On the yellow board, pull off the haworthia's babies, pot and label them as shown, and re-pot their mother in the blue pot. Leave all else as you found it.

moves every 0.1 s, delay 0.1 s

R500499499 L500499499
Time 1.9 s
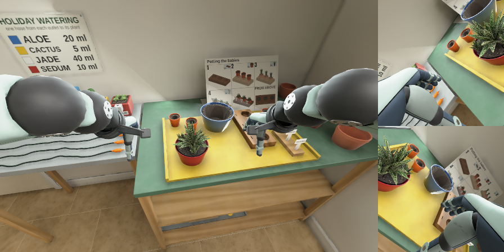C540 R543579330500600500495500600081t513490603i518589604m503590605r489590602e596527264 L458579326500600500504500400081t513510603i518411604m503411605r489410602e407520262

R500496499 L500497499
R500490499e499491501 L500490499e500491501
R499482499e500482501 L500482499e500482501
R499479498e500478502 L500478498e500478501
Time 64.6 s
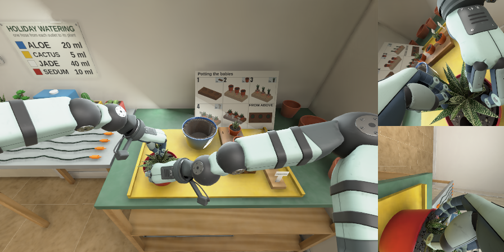C540 R474611324478575563403491476036t513515604i520563605m505563605r492534556e573549300 L472602336498600505407500463000t514458603i521456605m505467602r492464547e406531275

hold
hold
Rt500502500i500499500m500498500
Rt500505500i500496500m500495500
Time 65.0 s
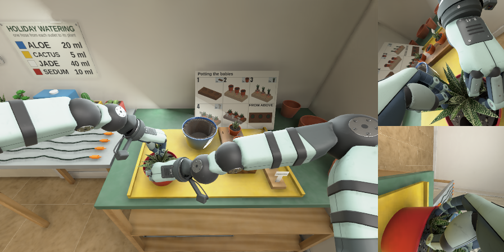C540 R474612326478575563403491476036t512515604i520563605m505563605r492534556e573550301 L472602336498600505407500463000t514458603i521456605m505467602r492464547e406531274

Rm500495500
Rt500505500i500496500m500495500
Rt500504500i500496500m500495500
Rt500504500i500496500m500495500
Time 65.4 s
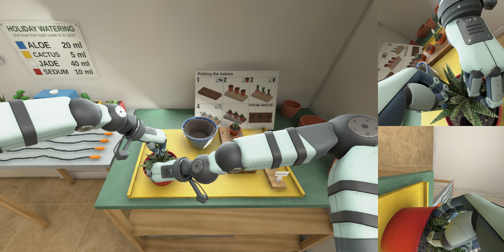C540 R474612325478575563403491476026t513520604i520560605m505557605r492534556e573550301 L472602336498600505407500463000t514458603i521456605m505467602r492464547e406531275

Rt500504500i500495500m500494500
Rt500504500i500495500m500500499
Rt500504500i500495500
Rt500499500i500494500
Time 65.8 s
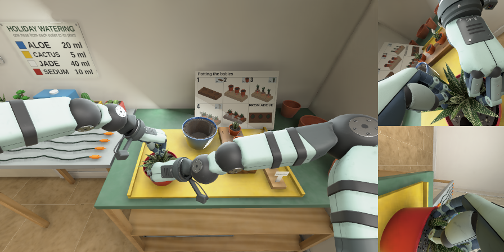C540 R473612325477575563403491476020t513523605i520557606m505555606r492534556e573550301 L472602336498600505407500463000t514457603i521456605m505467602r492464547e406531275

Ri500493500
Ri500492499
Ri500490499
Ri500490499
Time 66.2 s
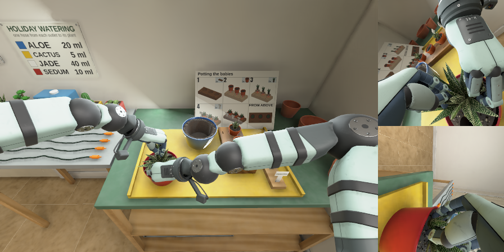C540 R473612325477575563403490476020t513522605i520553607m505556605r492534556e573550301 L472602336498600505407500463000t514457603i521456605m505467602r492464547e406531275

Rt500502500i500496499
Rt501511497i499494497m500496499r500500499
Rt502520493i498490495m500492497r500500497 Lt501486493i496511496m499504498
Rt502525490i497486493m500489495 Lt501484491i496512495m499505497
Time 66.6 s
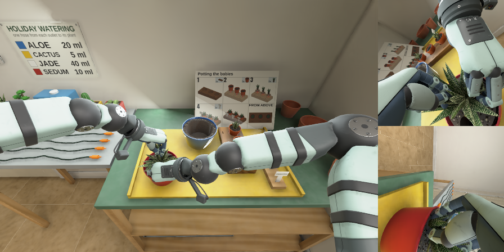C540 R474612326478575563403491476015t513525604i520549606m505555605r492534555e573550301 L472602336498600505407500463000t514457602i521456605m505467602r492464547e406531275

Rt502523491i497485494 Lt501486493i496511496m499504498
Rm499490496r500500498 Lt501489494i497510496m499503498
Rr500500498
Rr500500498
Lt500487494
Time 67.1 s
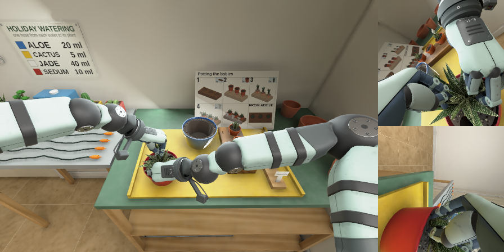C540 R473612326477575563403490476013t513526604i521549606m505554604r492534552e573550301 L472602336498600505407500463000t515457602i522457606m504467602r492464547e406531274

R501499499r500500498 Lt501484492i495511495m499504498
R501494499 Lt501482490i494512495m499505497
R501487498
R501477496r500501498 Lt502482490i496513494m499505497
R503470493t503518493m500493497e506484490 Li499514493
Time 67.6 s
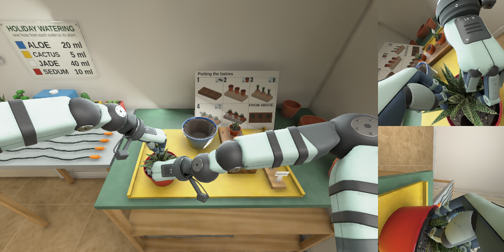C540 R474610325477575562403491476009t512528603i521547605m505552604r492534549e573549300 L472601336498600505407500463000t512457602i517457606m504469601r492464547e406530274

R514465489500501500500t503516494i497490496m500494498r500501498 Lt504485492i500511495m500502499
R528463487500502500500t503515495m500495498 Lt503489495i501508497m500501500
R543465490500502500500r500501499 L501497499t503487493i499509496m500502499
R553470497500502500500t504518494i498489496m500494498 L501494499t503486493
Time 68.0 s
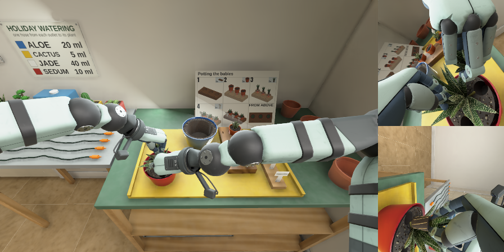C540 R480596322478575563403491478009t512528603i520547605m505551604r492535547e581541292 L472601336498600505407500463000t512456602i518458605m504470601r492464547e406530274

R559475503500503500500t504520492i498488495m500493497 L501490500t502494497i498504498m500496501r500501502
R560477507500503500500t505523491i497487495m499492497 L501487499t500501500i498501499m501492502r500502505
R560481512500503500500e542524465 L500482499t500512503i499495501m501485504r500501506
R559487519500504499500e534527471 L500477499t500517504i501492501m501484504r500501505
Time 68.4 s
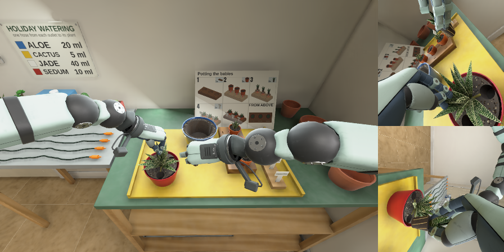C540 R503585322480574564402490481008t512528604i520547605m505551604r492536547e602543275 L472598336498600505407500463000t513454601i520459605m504468601r492465549e406529273

R556495527500504499500t504522491i498486494 L500476499t500520503i500489500m501484504r500501504
R553502533499504500500 L500479499t500522504i501488501m501480506
R548510538499504500500t504519493i498487495m501494497 L499486499t498521502i499488500m501480504
R542518542500504499500t503515495i497491497m501496498 Lt499515500i499488500m500484501
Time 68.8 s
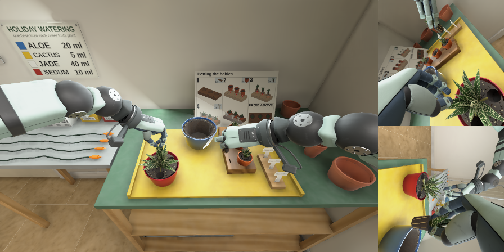C540 R524582331483574565402490485008t512528604i520547605m504551604r492536547e613554265 L472590336498600505407500463000t514466603i521450605m505456603r492466554e407526271

R535525545500504499500t504515495i497491497 L499499499t500509500
R530529546t504516494i497490496m499495497 Li500495500
R526531544501502500500t504519493i497488496m499494497
R523530541501502500500t505521491i496487494m499493496 Lt500501500
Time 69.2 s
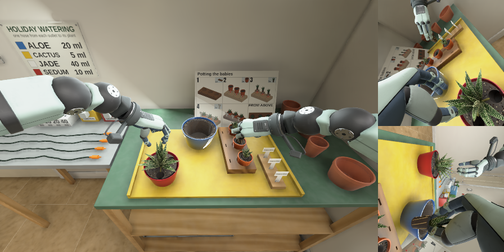C540 R544593352487575564401490491008t512528604i521547605m505551604r492536547e613558268 L471588336498600505407500463034t513484604i520437605m505437605r492466555e407526270

R518524532500502500500t505522490i496488495m500493496
R512516522i497488495
R505507510501501500500t504519493i498489496m500495498
R501501502t504515495i499491497m500497499
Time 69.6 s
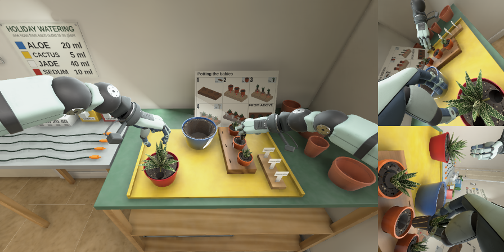C540 R552603366488575565401490493008t512529603i519547605m505550603r492536547e609560275 L471588336498600505407500463036t513485604i520436605m505436605r492466555e407526270

hold
Rm500496498
Ri497490496
hold
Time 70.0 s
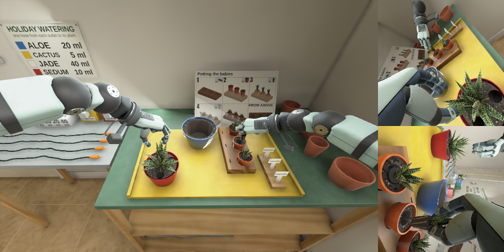C540 R553604367488575565401490493008t513528604i521547605m505551604r492536547e609560275 L471588336498600505407500463036t513485604i520436605m505436605r492466555e407526270

L499500500
R498499498
L499500499
hold
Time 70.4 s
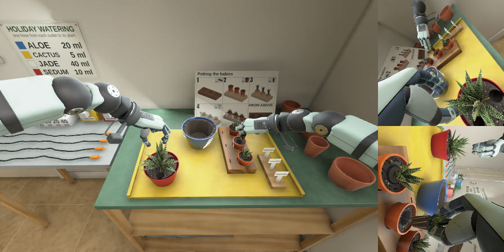C540 R552604367488575565401490493008t513528604i520547605m505550604r492536547e609560275 L471588336498600505407500463036t513485604i520436605m505436605r492466555e407526270

hold
R499505501497500503500
R499512504495500506500
R499516504495500507500
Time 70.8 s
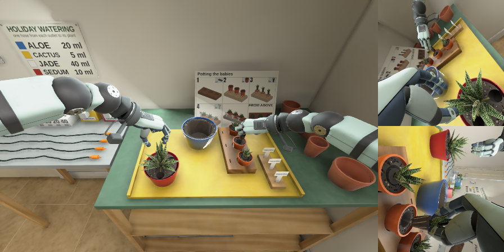C540 R552605367486576563401487494008t513528604i520547605m505550604r492536547e609561276 L471588336498600505407500463036t513485604i520436605m505436605r492466555e407526270

R499515502497500505500
R499514500
R499514499
R500514499500500500500
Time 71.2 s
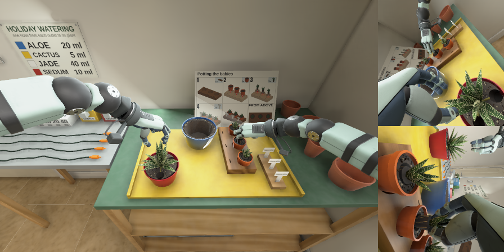C540 R552612368482578560402481494008t513528604i520547605m505550604r492536547e608564278 L471588336498600505407500463036t513485604i520436605m505436605r492466555e407526270

R500512499t502511496i499492497m500497498
R499507499t501504499i500497499m500499499
Rt500499500i500501500m500501500
hold
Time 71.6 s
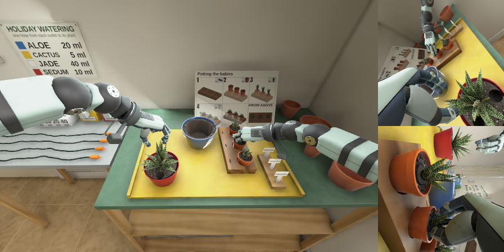C540 R552616369481577560402481494009t512528604i520547605m505551604r492536547e608566279 L471588336498600505407500463036t513485604i520436605m505436605r492466555e407526270

Rt501499500i499502500m500501500
Rt501499500m500501500
Rt501496500i500504500m500503500
Rt501495500i500506500m500504500
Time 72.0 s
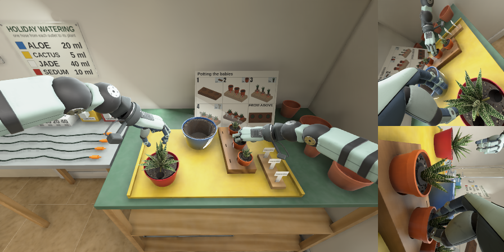C540 R552617369481578560402481494011t512527603i519548605m505553604r492536547e608566279 L471588336498600505407500463036t513485604i520436605m505436605r492466555e407526270

Rt501494501i500507501m500502500
Rt501494501
Rt501492501i501507501r500500501
R500498499t501489501i501508500m500504501r500499504
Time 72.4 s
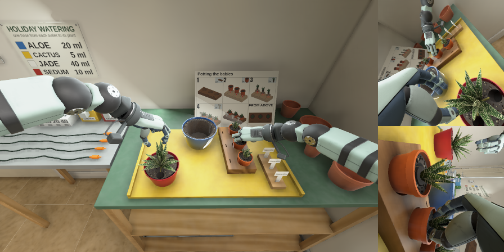C540 R552616369481578560402481494017t512525603i519554605m505555604r492536547e608566279 L471588336498600505407500463036t513485604i520436605m505436605r492466555e407526270

R500496499t501487501i501509500
R500495499t501486502i501510501m500504501r500499504
R499495499t501490501i501508500m500503500r500499504e500503501
Rt500488500i501510500m500505500r500499504
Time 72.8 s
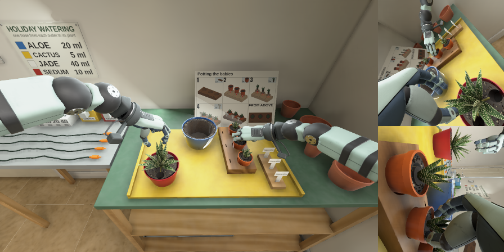C540 R552615368481578560402481494031t514517604i520560605m505559605r492535551e608565279 L471588336498600505407500463036t513485604i520436605m505436605r492466555e407526270

Rt499490500i500505500r500499503
R500498499t499494500i500499500
Rt499498500i499496500r500500501
Rt499501500
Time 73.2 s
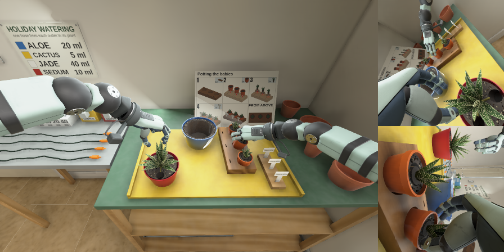C540 R552615368481578560402481494047t513506604i520567605m505564605r492534555e609566278 L471588336498600505407500463036t513485604i520436605m505436605r492466555e407526270

Rt499503500i500498500
Rt500506500
Rt500506500
Rt500505500
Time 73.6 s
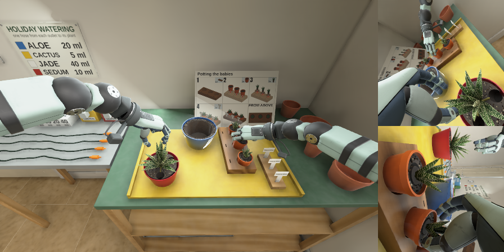C540 R552615368481578560402481494041t512510604i520564605m505564605r492534555e609566278 L471588336498600505407500463036t513485604i520436605m505436605r492466555e407526270

Rt500504500
hold
hold
hold
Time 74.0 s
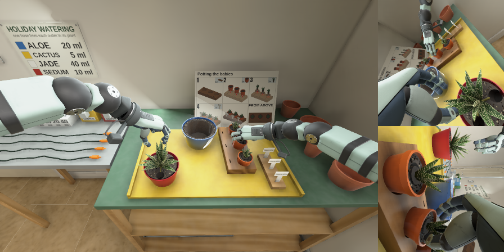C540 R552615368481578560402481494037t513515604i520564605m505564605r492534555e609566278 L471588336498600505407500463036t513485604i520436605m505436605r492466555e407526270

hold
R503490489t500497500i500503500m500503500 L498493510500501498500
R506479479500501500500t500501500i500499500m500499500 L497486523501501497500
R507472479499505500500t500505500i500495500m500495500 L497479534501502496500
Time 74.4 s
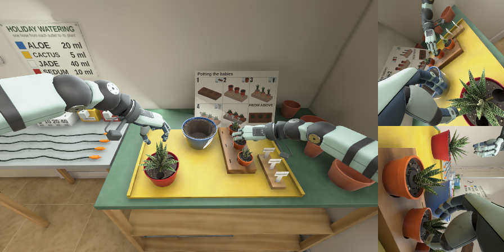C540 R553612366482578560402481495039t513514604i520565605m505565605r492534555e610566277 L471586339499600505407501464036t513485604i520436605m505436605r492466555e407526271

R507473484498509500500t500508500i500490500m500490500 L497475541501503496500
R507481490496517500500t500505500i500495500m500495500 L496474545501503496500
R508490493495524500500t500504500i500495500m500495500 L496476542502502496500
R509495494495527499500t500504500 L496481533502501496500
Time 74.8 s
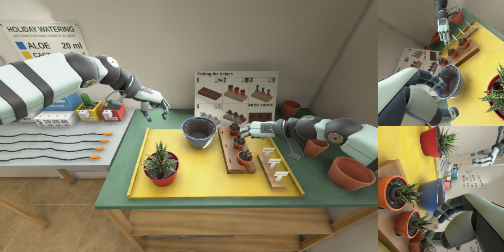C540 R557603360493580559403481514025t513520604i520557605m505557605r492534555e614564268 L470576357505600506406507467036t513485604i520436605m505436605r492466555e415529279

R509496494495527499500t500505499i499497499m500497499 L497486521501501497500
R508496495495528500500t500501500i500499500m500499500 L498492510
R508498496495528500500t500502500i500499500m500499500
R509499496495528499500t501510497i499495499m500495498r500500498
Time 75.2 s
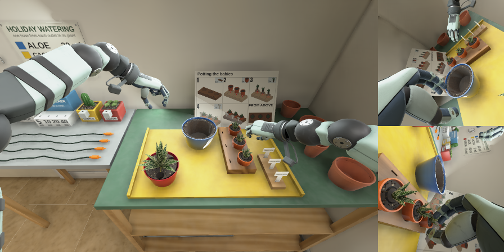C540 R561602358515584551417483553018t513524604i520555605m505555605r492534555e615562265 L470571365509599507406510469036t513485604i520436605m505436605r492466555e422533286

R509499496494528499500t500502500i500499500m500499500r499500500
R509500496494528499500t500498501i500501501m500501501r500500501e485483518
R509501496494528500500r500500501e482483521
R510503496495528500500
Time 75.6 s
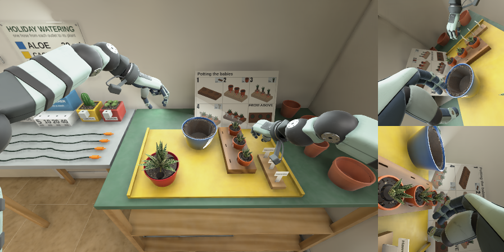C540 R566603356534588534445490583015t513526604i520554605m505554605r491534555e611556270 L470571365509599507406510469036t513485604i520436605m505436605r492466555e422533286

R510503497495528499500
R511506497495527499500e470477523
R510508497495525500500e469476519
R509510497496520500500e473481515
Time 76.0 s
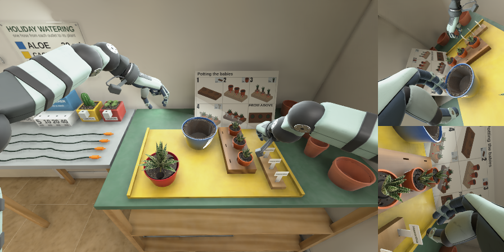C540 R571605354542590514477496597017t513525605i520554606m505554605r492534555e601548279 L470572365509599507406510468036t513485604i520436605m505436605r492466555e422533286

R506510497498515500500e479487512
R504506497499508500500e488494507
hold
hold
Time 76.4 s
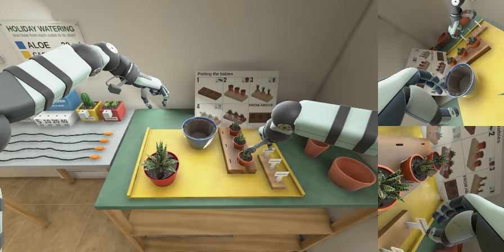C540 R574609353544590500499500600017t513525605i520554606m505554605r492534555e594541283 L470571365509599507406510468036t513485604i520436605m505436605r492466555e423533286

hold
R503509498500500499500e498501503
R506518498500501499500e498501503
R507520498e500504503
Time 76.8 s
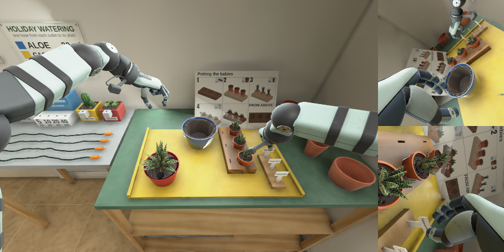C540 R575611353544590500500500600017t513525605i520554606m505554605r492534555e593541283 L470571365509599507406510468036t513485604i520436605m505436605r492466555e422533286

R507516499
R505509499
hold
hold
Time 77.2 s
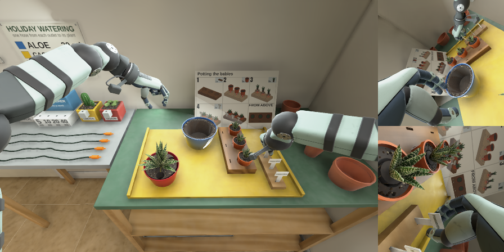C540 R577617353544590500500500600017t513525605i520554606m505554605r492534555e594543283 L470571365509599507406510468036t513485604i520436605m505436605r492466555e422533286

Rt500503500i500497500m500498500
Rt500507500i500493500m500495500
Rm500495500
Rt500506500i500493500m500495500
Rt500506500i500493500m500495500
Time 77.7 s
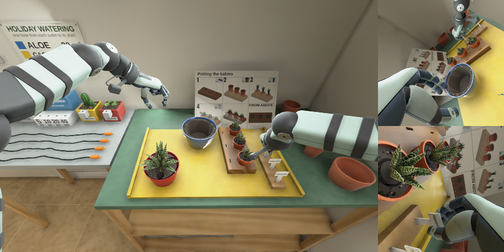C540 R578617353544590500500500600008t513530605i520549606m505550606r492534555e594543283 L470571365509599507406510468036t513485604i520436605m505436605r492466555e422533286

Rt500506499i500494499m500495499
Rm500494500
Rt501510497i499494498m500496498
Rt503525488i496487494m499490494r500500498
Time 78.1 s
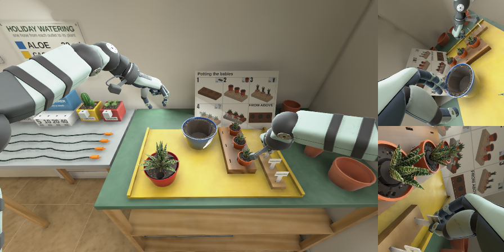C540 R578617353544590500500500600000t513533605i521544606m505545606r492534555e594543283 L470571365509599507406510468036t513485604i520436605m505436605r492466555e422533286

Rt505538476i494480490m499484489
Rt506539473i494478488m499483488r500500497
R499497499i494477487m500483488
R499486499r500500498
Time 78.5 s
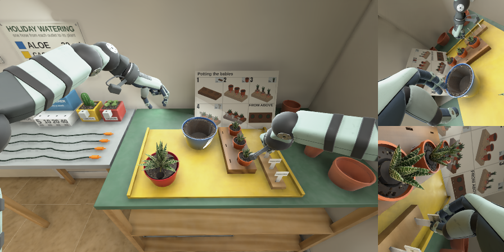C540 R577617353544590500500500600000t513536604i520544606m504544605r492534553e594543283 L470571365509599507406510468036t513485604i520436605m505436605r492466555e422533286

R499472500500499500500r500500498
R494458503500494500500r500500498
R487451509501488501500
R480457515501481501500r500500498
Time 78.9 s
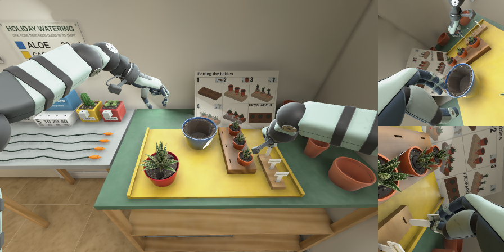C540 R577607354544590502497500600000t513536604i521544606m505544605r492534551e594539280 L470571365509599507406510468036t513485604i520436605m505436605r492466555e422533286

R476469519501476501500 L499499499
R474480521502474502500
R475488521502473502500r500501498
R475494520502472502500e504512507
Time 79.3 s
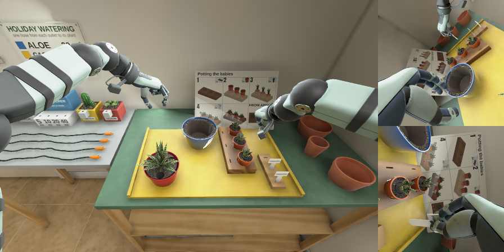C540 R567593362539590517465498594000t513536604i521544606m505544605r492534549e595536277 L470571366509599507406510468036t513485604i520436605m505436605r492466555e423533286

R475497519502473502500e502513510
R476498520502473502500
R476499520502472502500r500501499
R475501520502472502500
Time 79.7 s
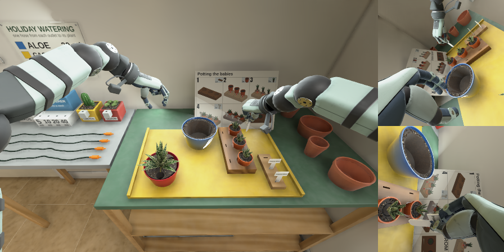C540 R556591372527591533431494572000t513536604i521544606m505545605r492535547e595541280 L470571365509599507406510468036t513485604i520436605m505436605r492466555e422533286

R475503521502472502500
R476506521502473502500
R477512520502474502500
R478523518502476502500
